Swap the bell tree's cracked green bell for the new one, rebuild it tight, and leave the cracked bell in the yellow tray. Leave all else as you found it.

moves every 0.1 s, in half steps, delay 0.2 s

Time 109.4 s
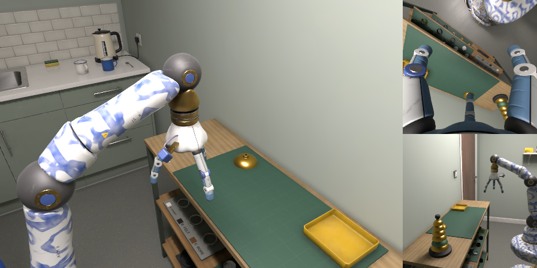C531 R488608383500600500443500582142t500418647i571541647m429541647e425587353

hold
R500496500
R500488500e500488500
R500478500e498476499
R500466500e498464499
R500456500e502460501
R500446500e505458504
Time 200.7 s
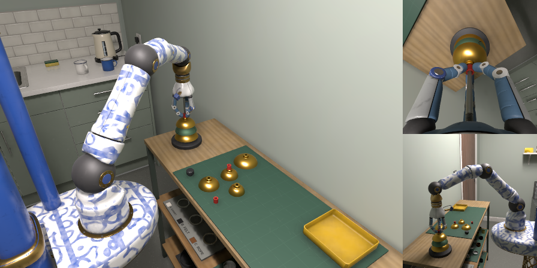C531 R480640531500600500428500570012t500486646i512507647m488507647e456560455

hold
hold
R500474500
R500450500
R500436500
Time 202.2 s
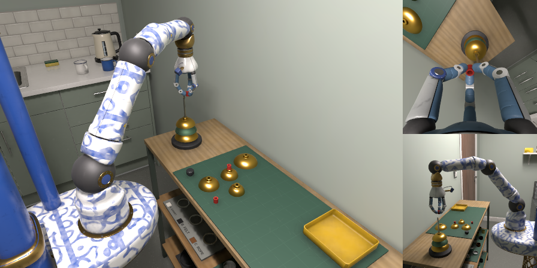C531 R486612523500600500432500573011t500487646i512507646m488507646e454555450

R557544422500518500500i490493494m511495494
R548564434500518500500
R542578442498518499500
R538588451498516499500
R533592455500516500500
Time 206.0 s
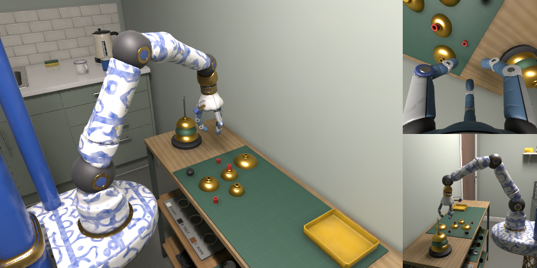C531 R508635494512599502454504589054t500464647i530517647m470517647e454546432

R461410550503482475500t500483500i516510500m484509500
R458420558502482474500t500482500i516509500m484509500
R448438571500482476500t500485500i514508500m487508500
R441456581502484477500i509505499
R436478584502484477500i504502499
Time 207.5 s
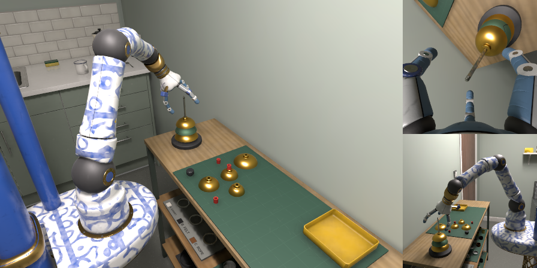C531 R481628531551585515436527572129t500427647i563536647m438536647e439548446

hold
R498502499
hold
R500502500
R501510498
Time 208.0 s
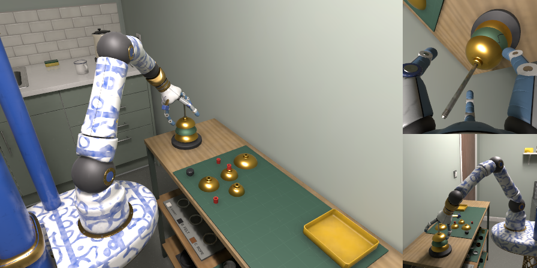C531 R481639531551584515436527572129t500427647i563536647m438536647e440550450

R501520498
R500524500
R500520500
hold
hold
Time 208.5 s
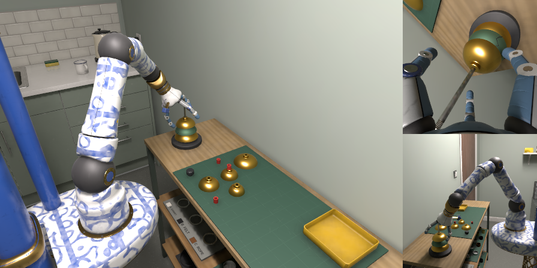C531 R481643531551585515436527572129t500427647i563536647m438536647e440551452

hold
Rt500506500i495497500m503498500
R500500500
Ri495497500
Rt500502500i495497500m503498499
Ri495497500
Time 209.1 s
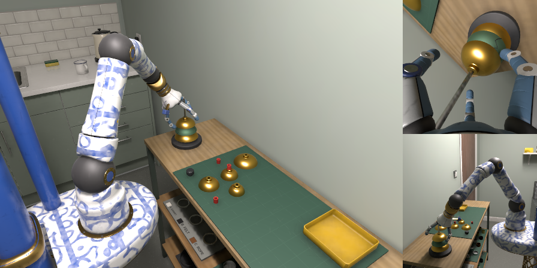C531 R481644531551585515436527572120t500432647i559534646m440535647e440552452

Rt500502500i500500501m503498500
Rt500503500m504497500
Rt500503500m505497500
Rt500503500
Rt500503500i501501500m505498500
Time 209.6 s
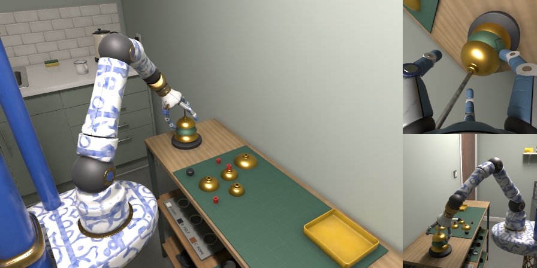C531 R481644531551585515436527572113t500436647i558533647m446531647e440552452

Rm505498500
Rt500502500m505497500
Rt500502500i501501499m505497500
Rt500503500m504497500
Rm505497500
Rt500502500i501500500m505497500
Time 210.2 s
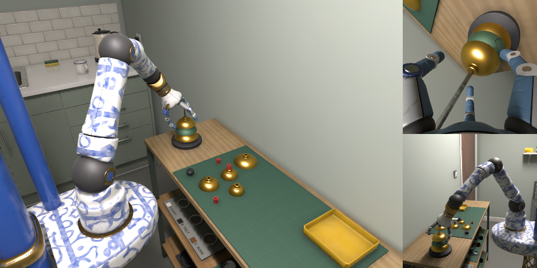C531 R481644531551585515436527572105t500440647i559534647m453527646e440552452

Rt500502500m505498500
Rt500502500m504498500
Rt500503500m504497500
Rm504497500
Rt500502500m504497500
Rt500502500m504498500
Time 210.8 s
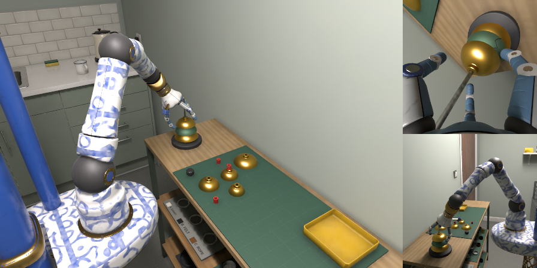C531 R481644531551585515436527572097t500444647i560535646m461522646e440552452

Rt500502500m504498500
Rt500502500m504498500
Rt500502500m504498500
Rt500503500m504498500
Rt500504500m504498500
Rt500504500m504498500
Rt500505500m504498500
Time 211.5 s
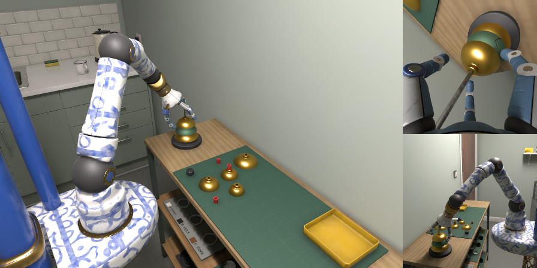C531 R481644531551585515436527572088t500449647i560535646m469518647e440552452

Rt500505500m504498500
Rt500505500m504498500
Rt500505500m504497500
Rt500505500m504497500
Rt500505500m504497500
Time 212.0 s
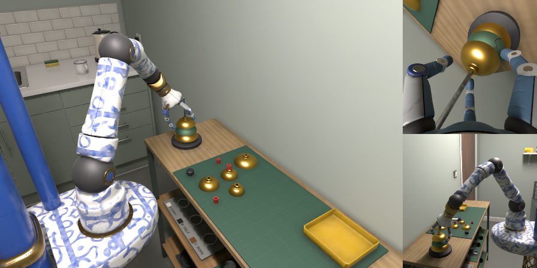C531 R481644531551585515436527572078t500457647i560535646m475514647e440552452

Rt500505500m504498500
Rt500505500m504498500
Rt500505500m504498500
Rt500505500m504498500
Rt500505500m504498500
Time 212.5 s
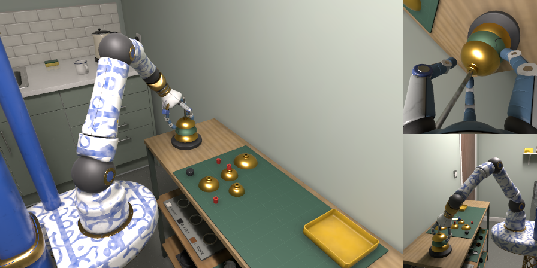C531 R481644531551585515436527572069t500464647i560535646m480511647e440552452

Rt500505500m504498500
Rt500505500m504497500
Rt500505500m504497500
Rt500505500m504497500
Rt500505500m505498500
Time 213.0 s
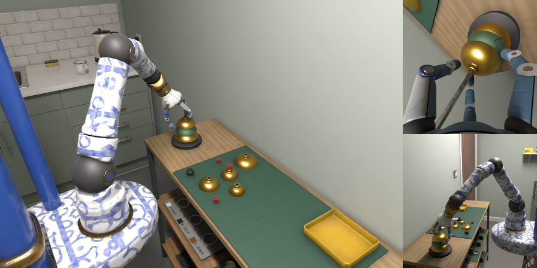C531 R481644531551585515436527572059t500472647i560535646m486508647e440552452

Rt500505500m505498500
Rt500505500m501500499
Rt500505500
Rt500505500
Rt500505500
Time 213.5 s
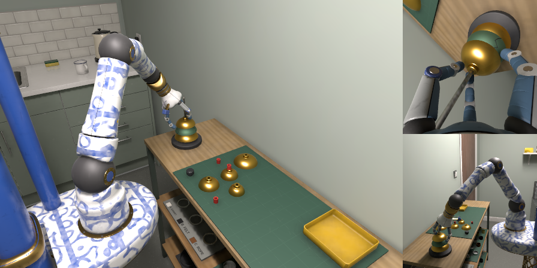C531 R481644531551585515436527572051t500481647i560535646m489506647e440552452

Rt500505500
Rt500505500
Rt500501499i498499500m502499499
Rt500503498i493496501m506496497
hold
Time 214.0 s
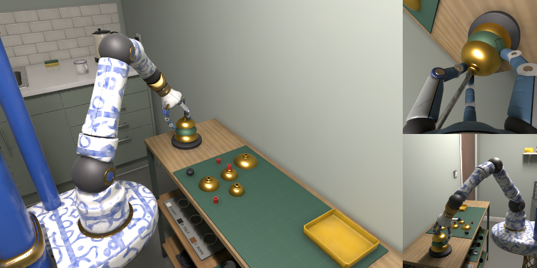C531 R481644531551585515436527572048t500487647i560535646m488507647e440552452

Rt500504498
Rt500505497i493496501m507497496
Rm508496496
Rt500505498
hold
